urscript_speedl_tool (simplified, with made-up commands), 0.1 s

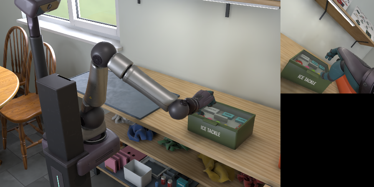R 265 675 1221, 43 77 48, 52 -64 56, 52, tips 15 13 124, 23 80 126, 6 80 126, -10 40 66, -21 39 60. Base. Camera 879, -1 44 90, 100 2 0

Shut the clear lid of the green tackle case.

halt
